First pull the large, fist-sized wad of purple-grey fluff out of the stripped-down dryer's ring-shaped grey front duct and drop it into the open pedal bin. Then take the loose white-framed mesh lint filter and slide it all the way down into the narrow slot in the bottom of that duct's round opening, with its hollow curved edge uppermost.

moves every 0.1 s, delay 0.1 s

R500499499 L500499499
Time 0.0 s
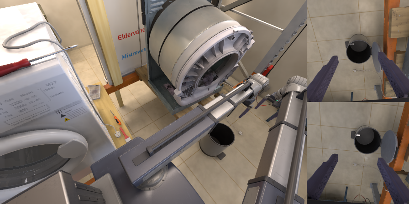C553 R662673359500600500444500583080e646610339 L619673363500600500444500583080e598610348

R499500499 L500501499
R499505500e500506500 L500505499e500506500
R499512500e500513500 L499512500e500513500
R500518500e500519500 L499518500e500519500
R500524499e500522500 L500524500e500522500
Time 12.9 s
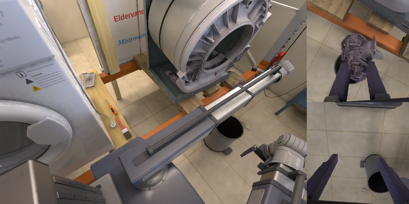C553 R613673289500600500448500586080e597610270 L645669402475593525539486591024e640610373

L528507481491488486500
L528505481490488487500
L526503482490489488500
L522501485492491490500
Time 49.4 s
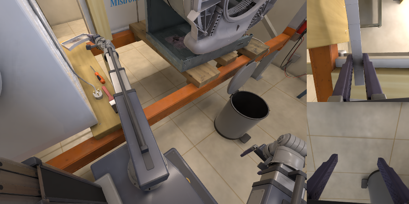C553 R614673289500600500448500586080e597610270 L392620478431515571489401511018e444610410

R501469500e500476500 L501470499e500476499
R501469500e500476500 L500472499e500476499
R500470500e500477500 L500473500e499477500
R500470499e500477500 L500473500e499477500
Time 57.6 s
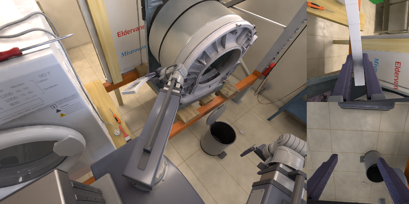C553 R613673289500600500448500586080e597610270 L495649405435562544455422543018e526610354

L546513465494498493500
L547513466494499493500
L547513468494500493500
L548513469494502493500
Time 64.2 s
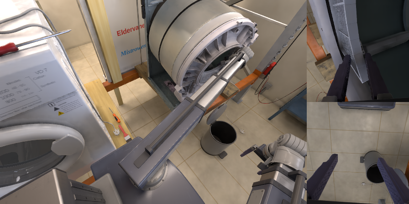C553 R613673289500600500448500586080e596610270 L619662451489582556461445574028e608610398

R500529499e500524500 L499527500e499524503
R500529500e500523500 L500527500502500500507e500523502
R500529500e500523500 L500526499502500500507e500523500
R500525500e500523500 L500522499502500501507e500523498
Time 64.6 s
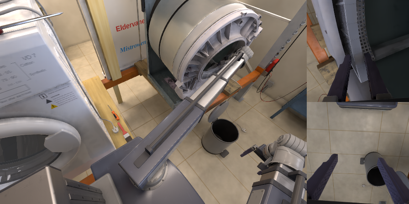C553 R613673289500600500448500586080e597609270 L618662451489583555460446574026e608609398

R500518499e500519500 L500515499e501519496
L500505499502500501507
hold
hold
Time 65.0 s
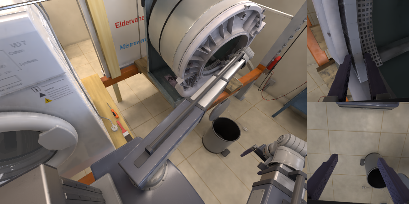C553 R614673289500600500448500586080e597610270 L618661451488582556461444573026e608610397

L500498500500501500500
L500499500500501500507
hold
hold
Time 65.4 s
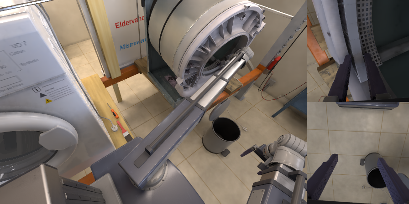C553 R614673289500600500448500586080e597610270 L618662451489582556461444574025e608610397

L500498500500500500510
L500498500500500500507
hold
L499498499
L500497498501500500500
L501495496503500501500
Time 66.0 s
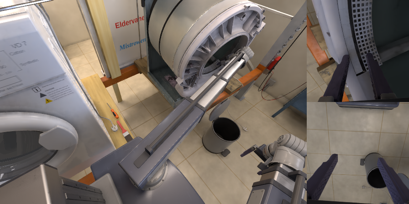C553 R614673289500600500448500586080e597610270 L618662451489582556461444573032e608610398

L505492491505500503540
L509490483506500504540
L515489474506500503540
L518491465505500502540
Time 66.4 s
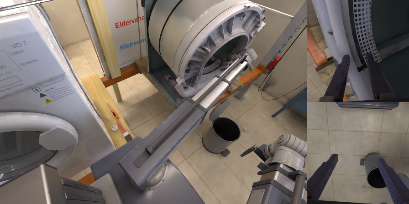C553 R614673289500600500448500586080e597610270 L621659446486577562463438570032e612610388

L521493460504500502540
L520495461503500502540
L517496467
L512497476
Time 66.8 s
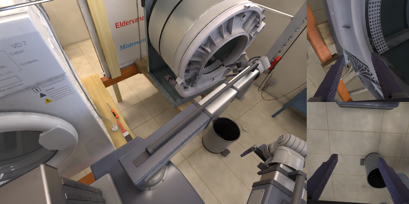C553 R613673289500600500448500586080e597610270 L629657431484574566465434566062e620610373

L507498486
L503499494500500500500
hold
hold
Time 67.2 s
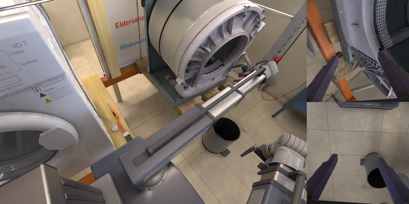C553 R614673289500600500448500586080e597610270 L632656426484573566465433566079e621610370

hold
hold
hold
hold
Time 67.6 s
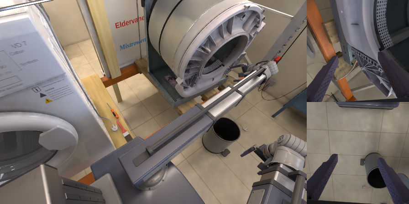C553 R614673289500600500448500586080e597610270 L632656426484573566465433566079e621610370

hold
hold
hold
hold
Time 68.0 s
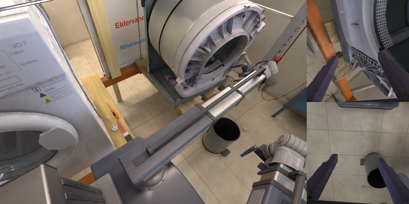C553 R614673289500600500448500586080e597610270 L632656426484573566465433566079e621610370

done
